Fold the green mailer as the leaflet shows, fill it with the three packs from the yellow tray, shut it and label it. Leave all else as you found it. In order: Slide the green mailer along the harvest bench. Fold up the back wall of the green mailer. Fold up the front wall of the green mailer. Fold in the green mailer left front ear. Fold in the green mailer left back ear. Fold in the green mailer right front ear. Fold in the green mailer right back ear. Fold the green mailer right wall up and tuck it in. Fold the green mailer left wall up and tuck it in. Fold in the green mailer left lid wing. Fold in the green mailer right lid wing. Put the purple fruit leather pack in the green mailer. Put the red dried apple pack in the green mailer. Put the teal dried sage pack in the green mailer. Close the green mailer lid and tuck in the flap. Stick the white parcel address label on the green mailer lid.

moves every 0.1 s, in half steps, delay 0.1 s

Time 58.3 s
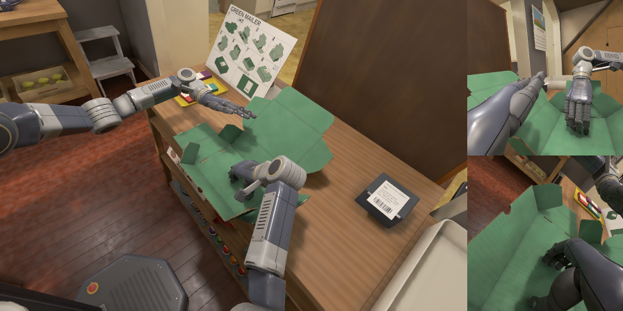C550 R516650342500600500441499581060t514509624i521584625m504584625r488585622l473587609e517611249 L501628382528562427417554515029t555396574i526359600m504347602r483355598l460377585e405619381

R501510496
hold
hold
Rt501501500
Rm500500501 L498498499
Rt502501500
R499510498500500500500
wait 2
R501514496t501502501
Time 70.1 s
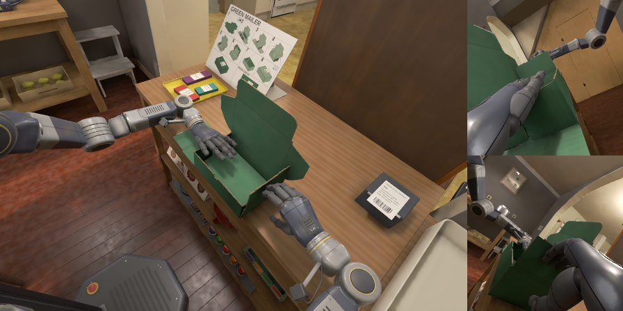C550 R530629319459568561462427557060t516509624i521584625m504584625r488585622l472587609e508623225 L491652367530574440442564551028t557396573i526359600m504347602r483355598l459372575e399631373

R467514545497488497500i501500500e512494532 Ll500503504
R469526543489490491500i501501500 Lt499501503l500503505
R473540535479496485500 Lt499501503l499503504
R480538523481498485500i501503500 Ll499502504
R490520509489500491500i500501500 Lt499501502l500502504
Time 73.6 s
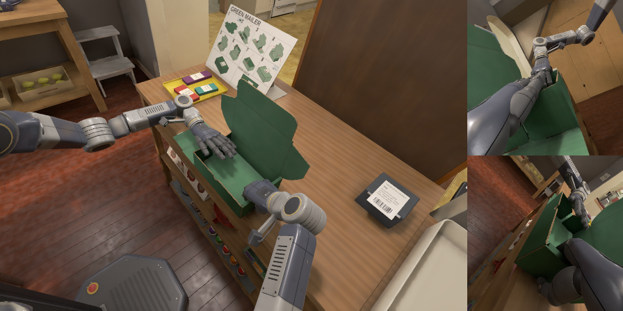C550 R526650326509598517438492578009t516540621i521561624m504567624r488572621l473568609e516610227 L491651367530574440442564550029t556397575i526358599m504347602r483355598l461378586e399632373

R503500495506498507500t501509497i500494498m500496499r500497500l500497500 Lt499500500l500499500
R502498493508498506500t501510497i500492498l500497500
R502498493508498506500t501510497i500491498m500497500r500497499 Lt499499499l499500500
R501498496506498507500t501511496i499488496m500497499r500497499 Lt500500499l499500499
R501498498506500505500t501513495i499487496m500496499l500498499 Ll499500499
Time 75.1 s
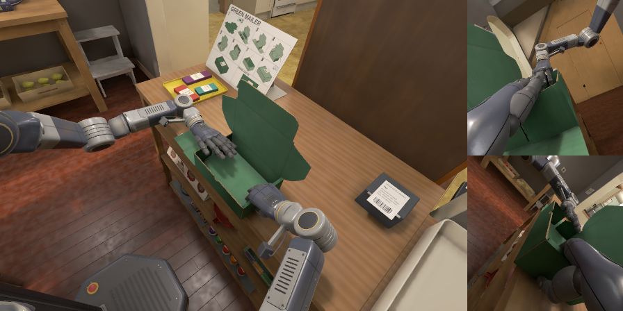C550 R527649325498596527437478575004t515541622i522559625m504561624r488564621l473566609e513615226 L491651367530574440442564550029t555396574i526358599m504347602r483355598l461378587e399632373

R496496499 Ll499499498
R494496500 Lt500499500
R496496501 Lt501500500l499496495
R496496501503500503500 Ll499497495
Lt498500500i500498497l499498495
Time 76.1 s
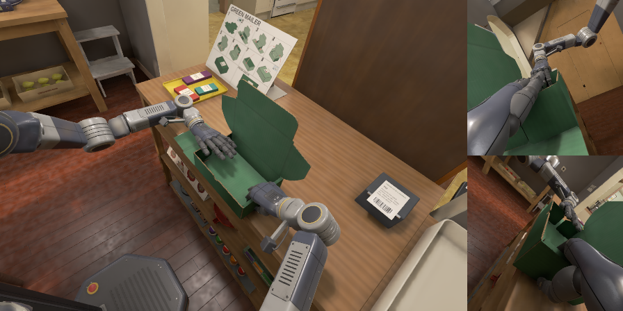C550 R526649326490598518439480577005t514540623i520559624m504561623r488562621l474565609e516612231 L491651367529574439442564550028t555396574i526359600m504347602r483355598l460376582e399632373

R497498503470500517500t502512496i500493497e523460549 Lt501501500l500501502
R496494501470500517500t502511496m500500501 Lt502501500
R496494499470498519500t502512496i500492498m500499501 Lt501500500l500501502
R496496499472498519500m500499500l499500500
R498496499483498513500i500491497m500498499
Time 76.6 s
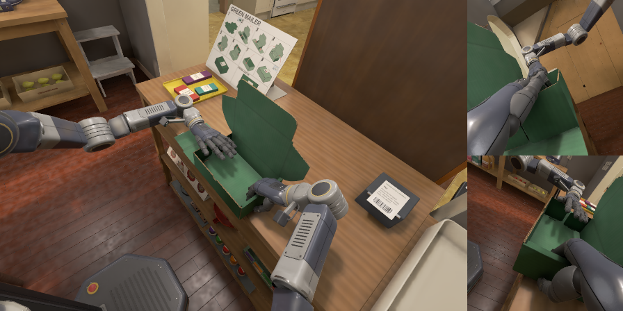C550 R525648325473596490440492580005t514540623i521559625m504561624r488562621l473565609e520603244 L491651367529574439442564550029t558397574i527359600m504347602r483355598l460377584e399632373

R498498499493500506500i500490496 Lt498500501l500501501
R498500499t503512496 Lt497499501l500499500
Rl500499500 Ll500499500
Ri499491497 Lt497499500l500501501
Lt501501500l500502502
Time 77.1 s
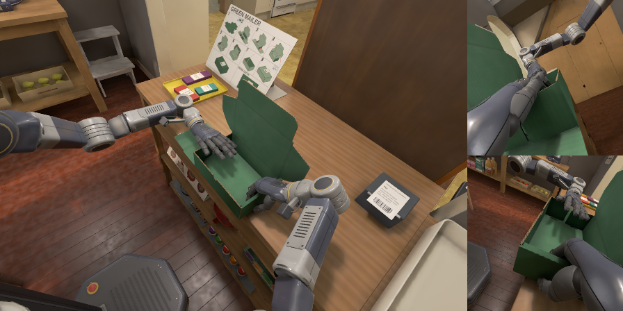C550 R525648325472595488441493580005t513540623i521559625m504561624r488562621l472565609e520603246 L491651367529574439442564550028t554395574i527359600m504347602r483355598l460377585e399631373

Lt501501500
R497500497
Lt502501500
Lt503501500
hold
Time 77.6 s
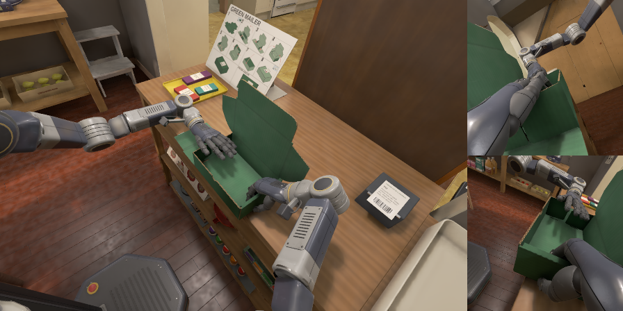C550 R525648325472595488441493580005t513540623i520559625m504561624r488562621l473564609e520603245 L491651367529574439442564550029t556397574i527359600m504347602r483355598l460377585e399631373

Lt503501501
R498498499t503507498i500494498
R495496504494498502500t500501500i500499500m500499500 L499500498t500500501
R493496506t500499500i500501500m500501500r500501500l500501500 L499498498t497499500
Rr500499500l500499500 Lt497499500
R496498501497500503500t500502499r500497500l500498500 Lt499500500l501500500
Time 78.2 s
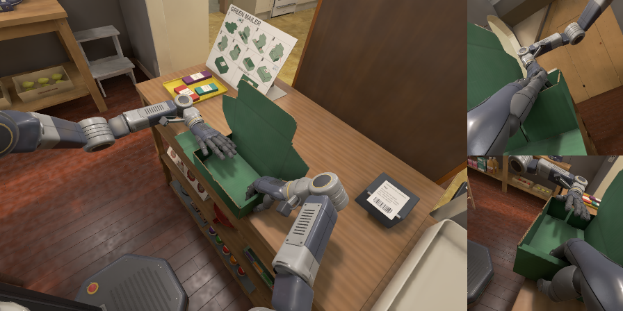C550 R524648326472595485440494580010t513536624i521561626m504562624r488562621l473565609e521602247 L491651367529574439442564550029t557397574i527359600m504347602r483355598l460377585e399632373

R498502501493500506500 Lt498499500
R498506499491500511500i500499500 Lt498499500
R498510499489500514500t501505499m500498500 Lt497499500
R497514497489500512500m500496500r500498499 Lt498499500
R499520496489502512500t502507498m500496500 Ll499500500
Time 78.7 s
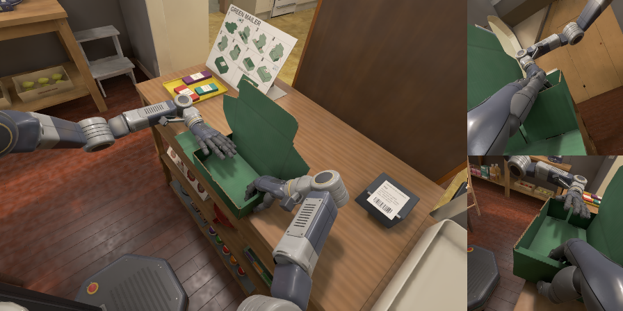C550 R524648326466592480440495580011t512534624i520560626m504561624r488560621l472563609e520601253 L490650366529574439442564550028t554396574i527359600m504347602r483355598l461377585e399631373

R498524494489502512500t502509498r500498499
R500526492t503510497 Lt501500500
R500526492t503512497m500498500
Rt503513496m500498499 Lt499500500
R502500499501500502500t503513496m500497499r500499500 Lt496499500
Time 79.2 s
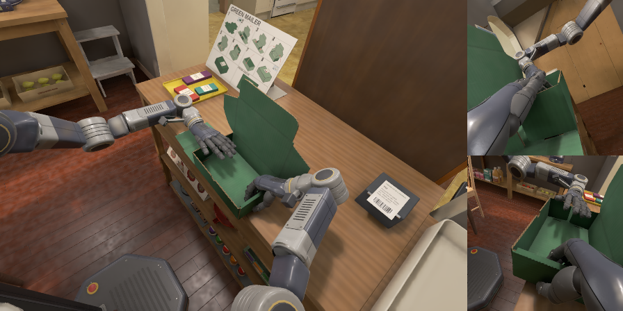C550 R524648326465591479439495579011t512534625i520560625m504559624r488559620l472562609e520601255 L490650366529574439442564550028t556396574i527359600m504347602r483355598l460377585e399631373

Rt503514496
Rt502514495 Lt497499501
Rt502514495m500497498 Lt501501501
Lt499501500
Rt502515495 Lt501501500
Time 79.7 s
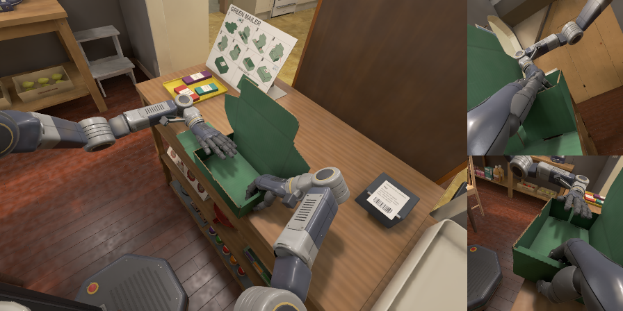C550 R524648327466592479438495578008t513536624i520560626m504558624r488559621l472562609e520601254 L491650367529574439442564550028t553395575i527359600m504347602r483355598l460377585e399631373

R498502499
R498504499497502505500t502516495m501496499r501500500 Lt505502500
R497508497494502508500t502516494m501496498 Lt505502500
R495510497493504511500 Lt505502500
R494514495491504511500t502517494 Lt505502500
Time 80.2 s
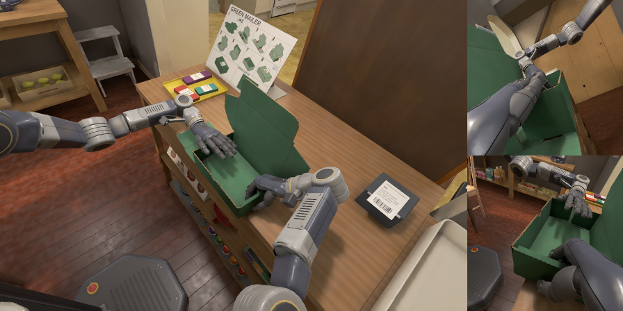C550 R524648327465591478438495578008t513537624i520560626m504558624r489559621l472562609e520601256 L491650367529574439442564550029t556397574i527359600m504347602r483355598l460377585e399631373

R494520493491504513500m500496498r499500500 Lt505502500
R496526493t504518493 Lt503501500
R496530493 Lt501500500
R496534493t504519493
R495534491 Lt498499500
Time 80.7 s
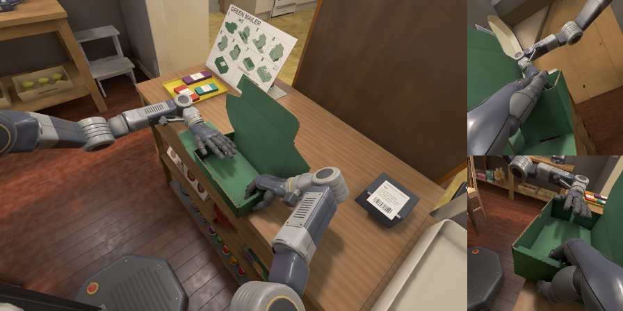C550 R524648327465591478438495578007t513536624i520560626m504558623r488559621l472562609e519601256 L490650366529574439442564550030t560398574i527359600m504347602r483355598l460377585e399631373

Rt503520492m500496499 Lt498499500
R493534492488504514500 Lt497499500
Rt503520492 Lt496499501
Rt503521492 Lt496499501
Rt502504499i501494500m500502501r500497501l501496500 Lt498499501
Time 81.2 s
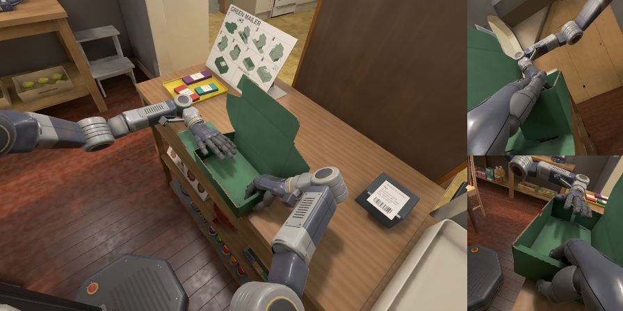C550 R524648327466592478438495578007t514537624i520560626m504558624r488559621l471562609e519601256 L490650366529574439442564550029t556397574i527359600m504347602r483355598l460377585e399631373

R493536492t501500500 Lt496498500
R495540491i500499499r500496501l501495500 Lt497499500
Rt501508498i499498498m500499500 Lt497499500
R496542487t502515496i499496498m500498500 Lt499500500
Rt502518495i500494498m500497499 Lt501500500
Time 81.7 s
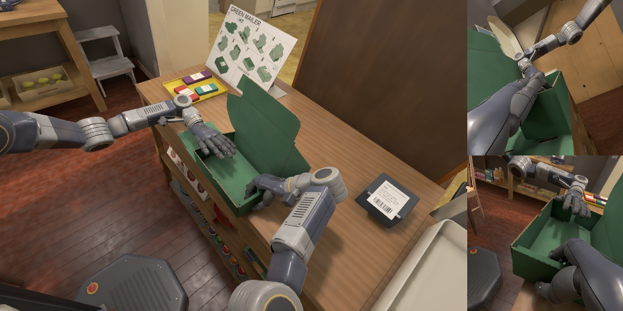C550 R524649328465591479438494578010t515533625i521557625m504559625r488555621l471557609e519601257 L490650366530574439442564550027t552395574i527359600m504347602r483355598l460377585e399631373

hold
R498544486 Lt501500500
Lt501500500
hold
R496542487 Lt499500500
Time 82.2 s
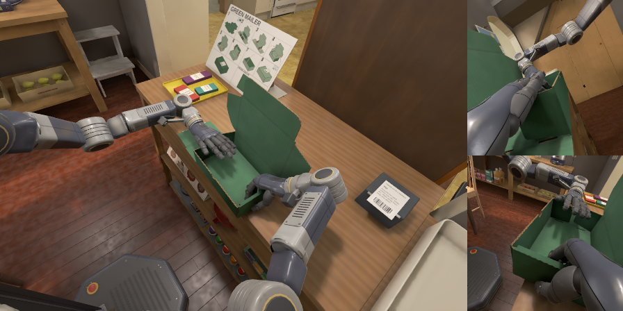C550 R524649328465591479438494578007t515534625i521555625m504557624r488555621l472556609e519601257 L490650366530574439442564550028t555396574i527359600m504347602r483355598l460377585e399631373

Lt501501500
hold
R498544486 Lt501501501
Lt500500501
hold
Lt501500500
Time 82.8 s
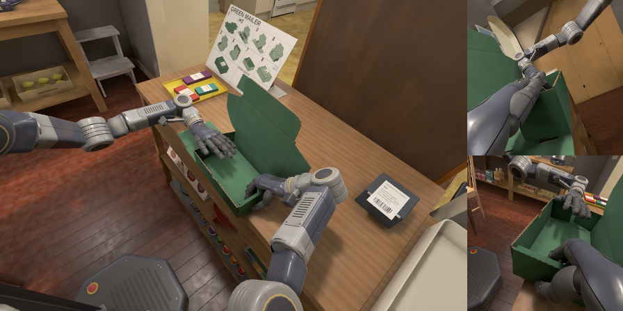C550 R524649328465591479438494578007t515534625i521555625m504557624r488555621l472556609e519601257 L490650366529574439442564550029t556396575i527359600m504347602r483355598l460377585e399631373

hold
Lt501500500
R496540487488502510500t501509497i500498499 Lt499500500
R496532487489502505500t500501500i500499500r500499500l501500500
R499524488490502503500t500499500i500501500m500502500r500501500l500501500 Lt497499500
R499518488492500502500t500498500i500502500m500501500r500502500l500502500 Lt498499500
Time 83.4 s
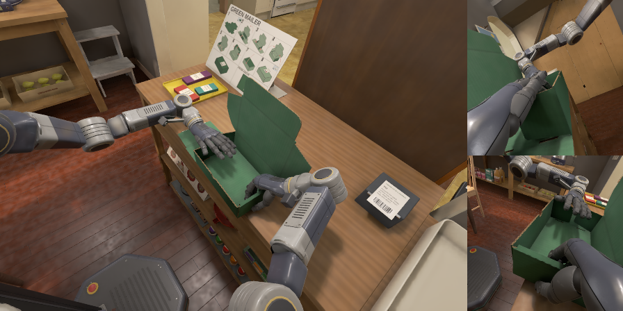C550 R524649327467592479438495578009t515532625i521556625m504557624r488555620l472556609e519602256 L491650367530574439442564550029t557397574i527359600m504347602r483355598l460377585e399631373

R499512488495502506500 Lt497499500
R496504487499504511500 Lt499500500
R496500487502506514500
R496502487502506514500r500503500l501503500
R497504488501504512500 Lt499499500
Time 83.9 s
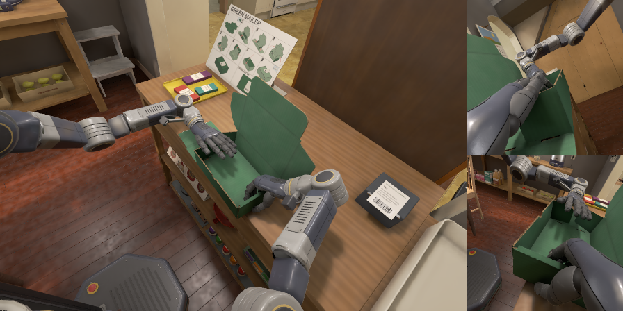C550 R523648326462591482439490579013t515530625i521558625m504558624r488557621l471558609e519603253 L491650367530574439442564550028t554396574i527359600m504347602r483355598l460377585e399631373

Lt500499500
R500508494t501503499 Lt501500500
Lt502501500
Lt502501500
Rt501504499 Lt502501500
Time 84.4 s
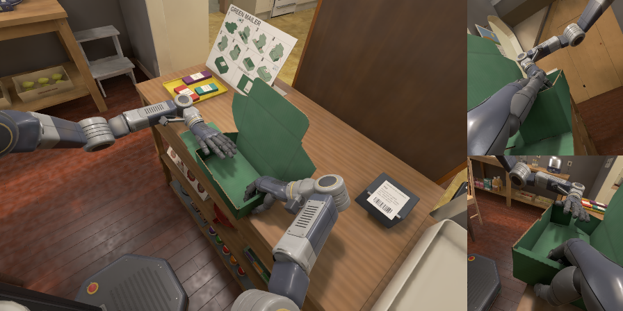C550 R523648326460590483440488579014t515529625i521558625m504558624r488560621l471561609e519604253 L491650367529574439442564550028t555396574i527358600m504347602r483355598l460377585e399631373

Lt501501500
hold
Ri500497501m500498502r499497501l501496500 Lt500500501
R499508496497502505500t500503500 Lt503501501
R499508496496502507500i500496500m500497501r500497501l501496500 Lt502501501
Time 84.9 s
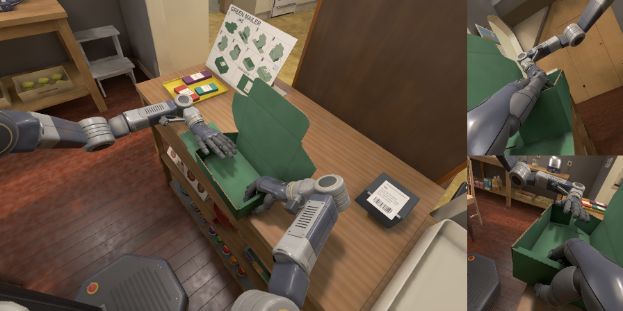C550 R523648326460590483440488579013t515529625i521557626m504557625r488558621l472559609e519604253 L491650367529574439442564550029t557397574i527358600m504347602r483355598l460377585e399631373

R501508496495504510500i500494500m500495500r500495500l501496500 Lt499500500
R501510496493504511500t501506499i499498500m500499500r500493500l501495500 Lt499500500i500497497
R501512496491502511500t501511497i499497498m500499499 Lt498499500
R501518496491502511500t502515496i499496497m500499499
R500526494491502513500t502516496i500496497m500499499 Li500499498
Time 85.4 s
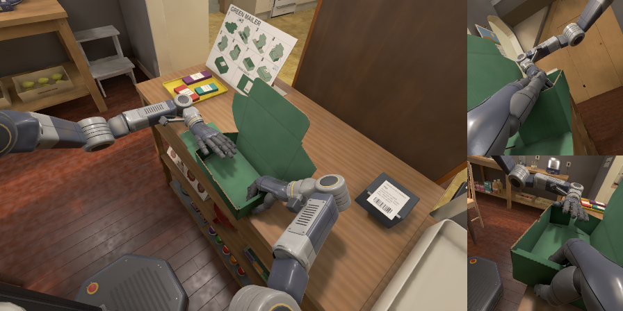C550 R523647326457588481440488579009t514529625i521552626m504553625r487551622l472552609e519603256 L490650366529574439442564550030t557396574i527356597m504347602r483355598l460377585e399631373

R500532494489504514500r500498499 Li500500499
R500536494t502515496 Li500501500
R500540492
R500542492 Lt501500500i500500501
R499542490
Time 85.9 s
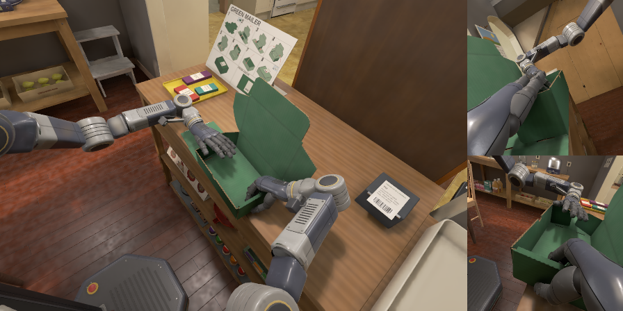C550 R523648326458589483440487579007t516531625i521553625m504553624r487550622l472552609e519603256 L490650366529574439442564550030t556396574i527356596m504347602r483355598l460377585e399631373

Lt501500500
Lt499500500
Li500500499
hold
Li500500499
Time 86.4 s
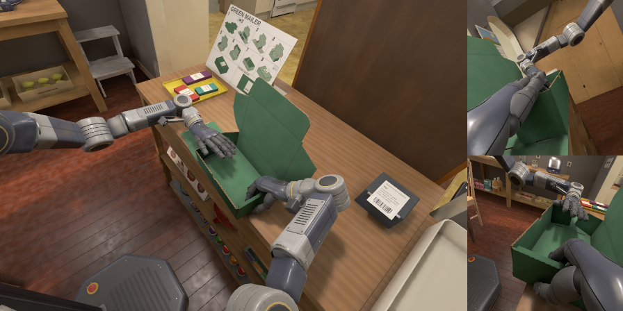C550 R523648326459589483440487579007t516531625i521553625m504553624r487550622l472552609e519603256 L490650366529574439442564550030t555396574i527357597m504347602r483355598l460377585e399631373

Lt499499500i500500501
Rt500512497i500496499 L503500503i500500501
Rt500504499i500499500r500499500 L499480511502500501500t499500500
Rt500499500i500501500m500501500r500501500l500501500 L490458524507500504500
Rt500498500i500502500m500502500r500502500l500502500 L471462550516498506500t501500500
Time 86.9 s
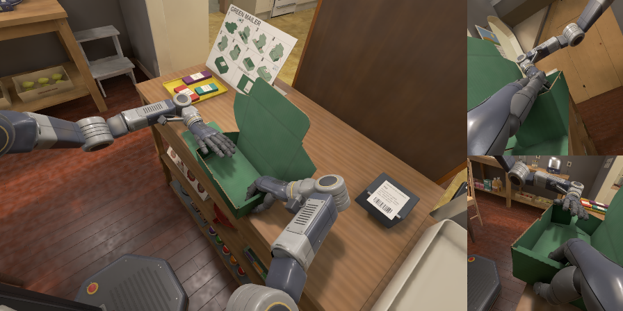C550 R523648326459589483440487579008t516530625i521553625m504553624r487550621l472552609e519604255 L489647368529575440442563551029t554396574i527357598m504347602r483355598l460377585e398630375

Rt500497500i500503500m500504500r500504500l500504500 L452480577524498510500
Rt500497500i500504500m500505500r500505500l500505500 L441490590529498512500e470460540
Rt500497500r500505500 L442494592529500512500i500500499e470456538
R499540488t500499500i500504500m500504501r500505500l500504500 L442494592529500512500e473456535
Rt499504499i500504500m500504500r500508500l500507500 L443492590529498512500i500500499e474456533
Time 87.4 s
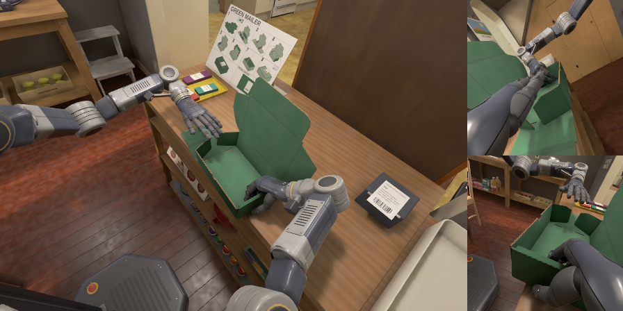C550 R523648327459590484441487580018t516525625i521558625m504558624r487556621l472557609e519604255 L474642390522589461436544563029t556396574i527358599m504347602r483355598l460377585e390620384

Rm500503500l500507500 L443494590529498512500i500501500e475456528
Rt499504499i500502500m500502500l501505500 L445502587529500512500i500501500e478458525
Rt499504500 L456534571524500510500i500496495
L472572548516500506500
Rt499505499 L488590524507500504500
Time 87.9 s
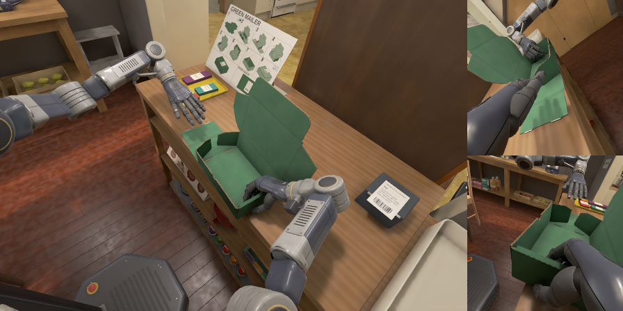C550 R523648327459590484441487580019t515528625i521562625m504562625r487563621l472565609e519604255 L458646413514598484432521571027t556396574i526361602m504347602r483355598l460377585e385613389

L500588508
Rt500505499 L506564500i500501500
Rt500505499 L506538498i501497496
R499532488486500515500 L504516499
R497524488488500510500t500506499 L504512499
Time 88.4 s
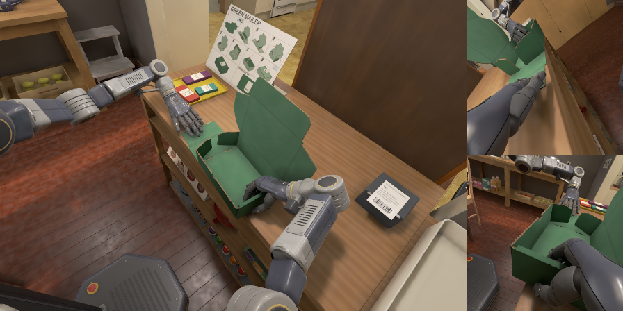C550 R523648327460590484440487579018t515529625i521562625m504562625r487563621l472565609e519604254 L457662415514598485432520571029t556396574i526358599m504345600r483355598l460377585e388616386

R497516490490500509500 Li501499498m500502502r500499499
R495508491492500509500 Li500499498r499499499
R494502487487504506500t499504499 Li500499498m499502503
R493494483482508503500 Lr500502501
R494494481482510501500 Li499500498m498503504
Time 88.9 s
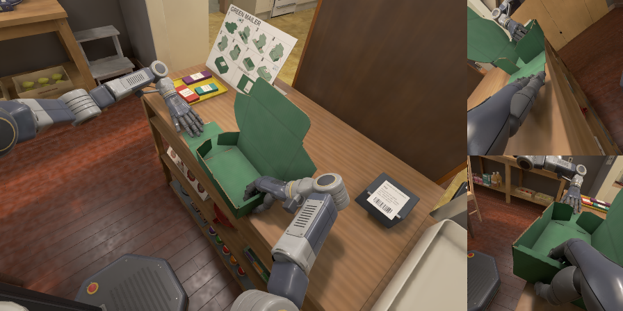C550 R523648325462590480441493580015t515532624i521562625m504562625r487563621l472565609e519604252 L457663416515598484433521571031t556396574i527356597m505344599r482353596l460377585e387617386

R495496483485510500500 Li499500498m498504505
R496498487492508500500t500500499 Li499500497r500501501
R500502492496504501500t500498500 Li500499496m498505506r500500501
Rt500497501 L498504499503498503500r500500501
Ri499499500m500498500 Li500500499r500501502
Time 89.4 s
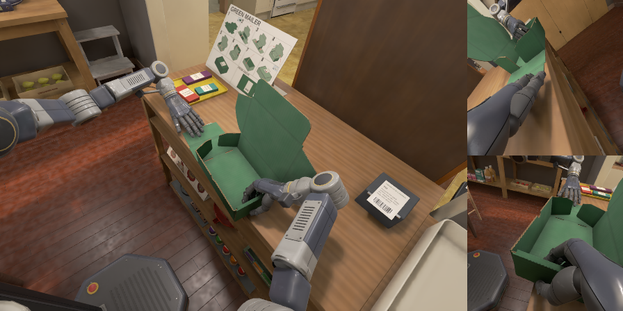C550 R522647323462589475446500584015t515533624i521563625m504563625r487563621l473565609e520603250 L458663415514598485433521571031t556396574i526356594m504344599r482354596l460377585e387617386

L499504498i501499501m499506507r500502503
hold
Rt500504500i500499500m501499500r500497500l500498500 Li500501503m499507508
Rt500506500r500496500l500496500 Li500502503m499507508r501505505
Rt500506500r500498500 Lm499508509
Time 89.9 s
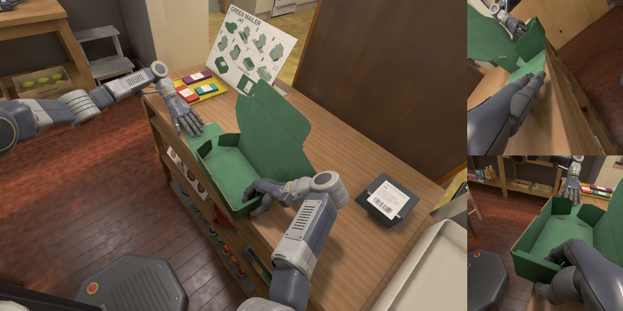C550 R522647323462589475446500584013t515534625i521562626m504563626r487562621l472563609e520603250 L458663415515598485433521571031t556396574i527355595m504344599r482354597l460377585e387617386

Rt500505500r500501500l500496500 Li500501501m499508509r501504503
Rt501511496i500493498m500496499r501498500 Lm499509509r500502501
Rt503524489i500486495m500493497r501496499
Rt505534481i499481492m500490495r501495498 Li499501501m499509510r500502503
Rr500496499l501499500 Lm499509510r501502502
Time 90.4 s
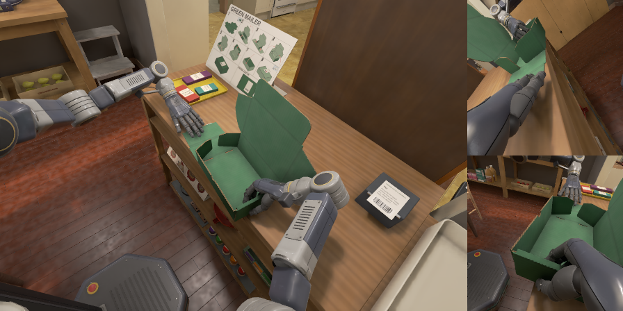C550 R522647322462589474445501583004t515539624i521558624m505559624r488559621l472559609e520603250 L458663415515598485433521571030t556396574i527356596m504345600r482356597l460377585e387617386

Rt504532483m500493497 Lm499510510r501502503
Li500501501r501501502
Rr500497499 Lm499510510r500501501
Rl500499500
Lr500501501
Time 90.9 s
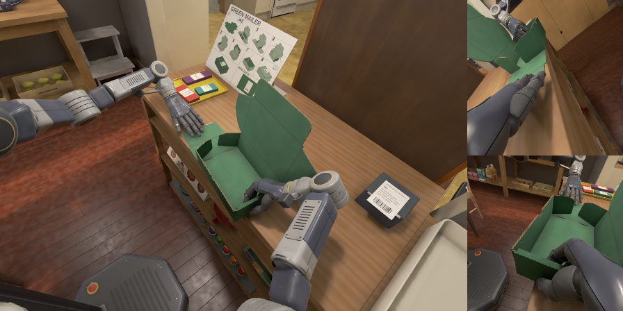C550 R522647322463589474445501583004t515540623i520558624m504558624r487558621l472558609e520603250 L458663415515598485433521571030t556396574i527357597m504346601r482356598l460377585e387617386

Lm499510511
hold
Li500501501m499511511
Lm499510511
hold
R502506499497504505500 Lm499510510
R502514499496504507500
R501520498496504507500 Lm500510510r501500500
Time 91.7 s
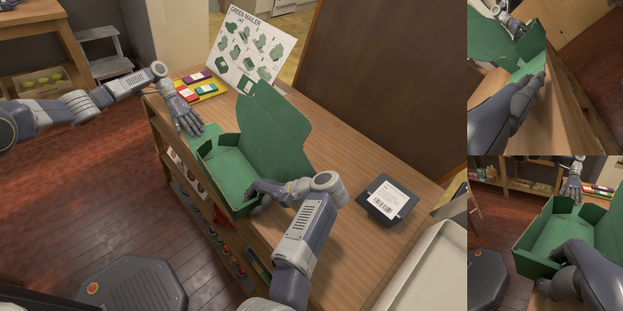C550 R522647322462589473444501583004t515539623i520558624m504558624r487558621l472557609e520603251 L458663415515598485433522571029t556396574i527357597m504346601r482356598l460377585e387617386

R503524497495504510500 Lm500511510
R503530497493504512500
R503532495491506513500
R505534494490506515500 Lm501511511r499500500
R505536496489506518500 Lm502512511
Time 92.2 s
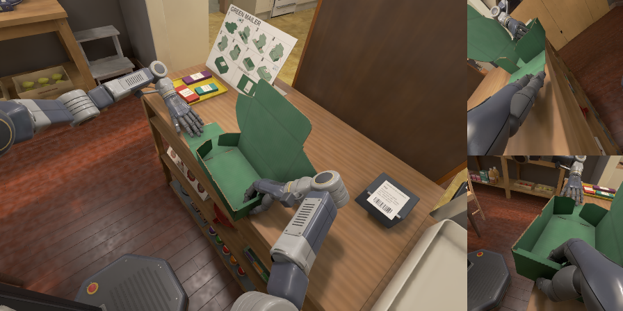C550 R522647323461588473443500582003t515539624i520558624m504558624r487557621l472557609e519603253 L457663415515598485432521571029t556396574i526357597m503347601r483355598l460377585e387617386

R503536495489508518500
Li501500500
Lm503511511
Li500499500
R503534495
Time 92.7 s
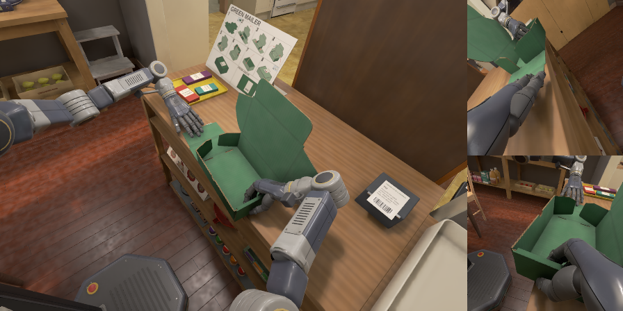C550 R522647323461588473443500582003t516539624i520558624m504558624r487557621l472557609e519603254 L457663415515598485432521570030t556396574i527356597m503347601r482355598l460377585e387617386

Lm503512512
Rt503526487i500487495m500495498l501499500
R503534495487508519500t501511496i500495498m500498499r500499500
Rt500499500i500501500m500501500r500501500l500501500 Lm503512512
R502534493487508519500t500499500i500502500m500502500r500502500l500503500
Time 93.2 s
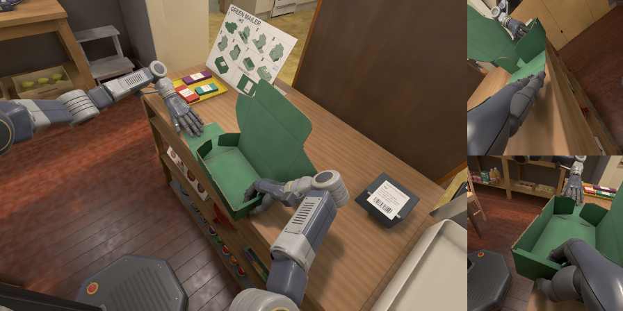C550 R522647323461588473444500583007t516537624i520558624m504558624r487558621l472557609e519603254 L457662415515598485432521570030t556396574i527356597m504346602r482355598l460377585e387617386

R502534493487508520500
R502534491485506521500m500499500r500501500l500501500
Ri500499500
R501532489485506521500t500504499i500497500
hold
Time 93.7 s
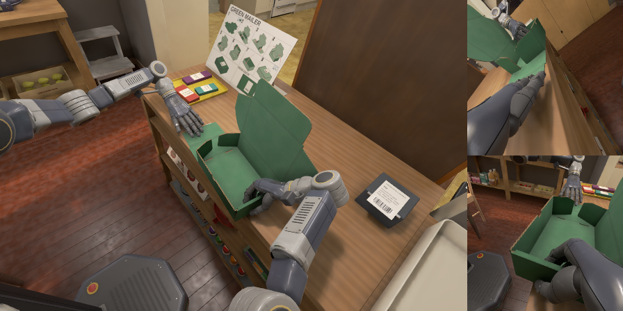C550 R522648324459587473444500583009t516534624i520559624m504558624r487559621l472559609e519603254 L457663415515598485432522570030t556396574i527356597m505346602r482355598l460377585e387617386

Rt500505499
Rt500506498
hold
Rt500507498 Lm502513513
R500532487486506517500t499502499i501500501m500499501r500498501l501497500
R499526488493504506500t499500500i501498501m500498501r500497501l501495500 L501510502
R496520487500502494500i501497501m500497501r500496501 L501512502
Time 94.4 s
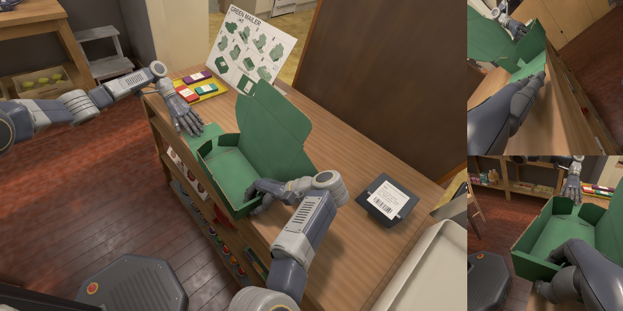C550 R522648323462589473444501583008t515534624i521557625m504557625r488558621l472556609e519603253 L458663415515598485432522570030t556396574i527356597m506346601r482355598l460377585e387617386

R496512487505500488500i500495500m500496500r500496500l501497500 L500512500i500503503m501512512
R499506488504500486500i500500499m500498500 Li500503503m499512512
R499504490502502493500t501507498i500495498m500499499r500494500 Li500502501
R500504492499502498500t502514495i499491496m500497498r500499500 Li500499498m498513512
Rt502520493i499488496m500495497r500497499 Li500500499
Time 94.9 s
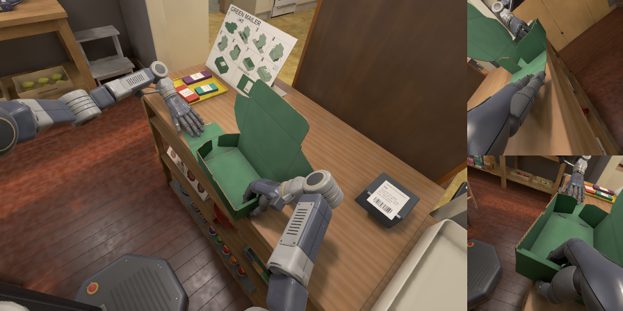C550 R522648323472593478444502583006t515535624i521556626m504556625r487555622l472554609e520605246 L458663415516597484433523571030t556396574i527357597m507346601r482355597l460377585e387617386

Rr500496498 Lm498514513
Rt502518494r500496499 L495510497i500500501m498514514r501500500
R503504495498498501500l501498499 L489510493504496507500m497514514
R505504494498494501500 L481510487504494507500
R506504492498492501500 L472510477504490507500m499515514e456524484
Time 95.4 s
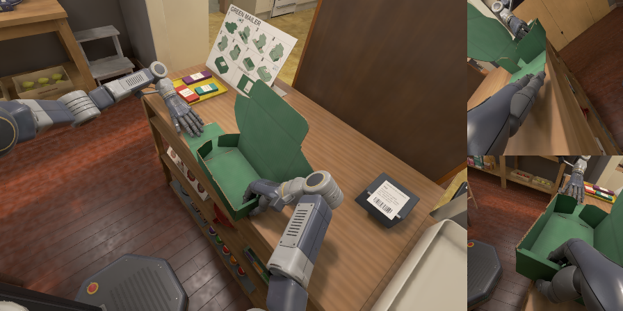C550 R522648323472593477442502582004t515537624i521556626m504556625r487555622l472554609e520605247 L457663414516597484432522570030t556396574i527356596m503346601r483355597l460377585e384619385

R506504492498490501500 L464510469504488507500r500501501
R507504494499488498500i499487495l499500500 L460510462504488507500m503516515
R505504494499488498500 L460510464504488507500
R505504494498490501500 L466510470502490508500m504516515
R505504496498492501500 L474510476502494508500m505516515
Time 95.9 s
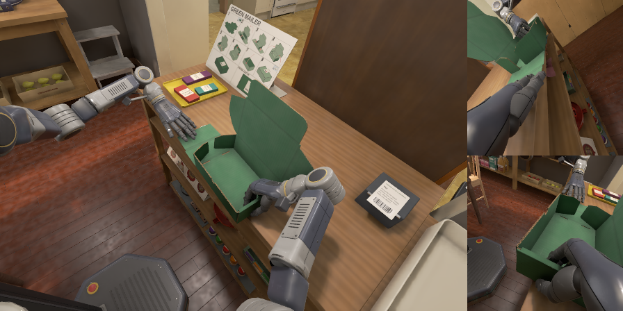C550 R523648322474593475434502575004t515537624i521556626m504556625r487554622l472553609e520603251 L449663407517598487424522561030t556396574i527356596m499346600r482355597l460377585e371629376

L483510486m506516516
L491510492i500501500m506517516
Lm507517516
Rt500517493r501497499l501499500 Lr500501502
Rt500514495i500490496m501496499 Li500501501m508517516
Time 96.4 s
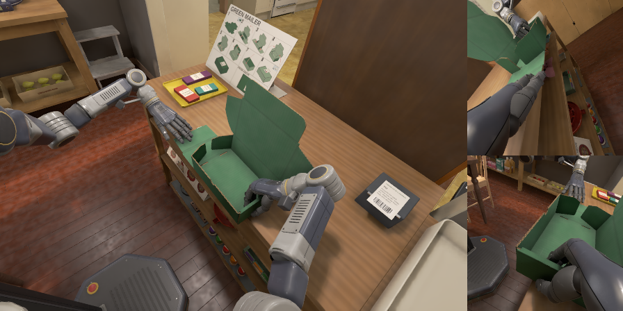C550 R523648322474593474432502573004t515537624i521556626m504556625r487554622l472553609e520603252 L447663404518598487422522559030t556396574i527356596m500346601r482355597l460377585e369630374

R500506494498500499500t500505499i500496499m500499500r500499500l501500500 L495512497i500500501m509518516
R499508490495500497500t500499500i500501500m500501500r500501500l499501500 L495514497m509518516r500501501
Rt500498500i499502500m499502500r500502500l499502500 L494514495504502507500m510518516r500501500
R499504490499500498500t500497500i499503500m500503500r500504500l499504500 Li500501501m510519517r499500500
R499474488516506491500t500496500i500504500m500504500r500505501l500505500e507500452 Lm510519517r500501501
